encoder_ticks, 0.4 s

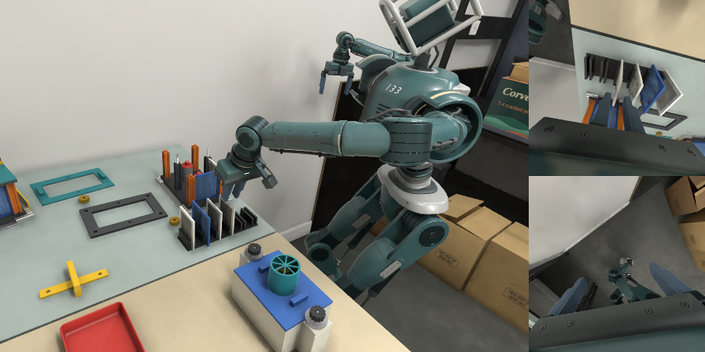R joints 89 143 -67 137 -73 104 -104, 101 -469 217, 0 0 -100, -98 -18 0, 110. L joints 106 45 -117 85 -68 58 -27, 559 219 123, 17 -29 -94, 86 51 0, 22. Torso joints 378. Base. Camera 610 972 613, -15 -86 -49, -99 11 11
3057,3676,1283,3606,1217,3230,865,110,3251,2561,722,3018,1271,2709,1740,22,378,0,0,2048

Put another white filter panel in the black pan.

3057,3676,1283,3606,1217,3230,865,110,3215,2547,721,3008,1259,2673,1741,22,378,0,0,2048
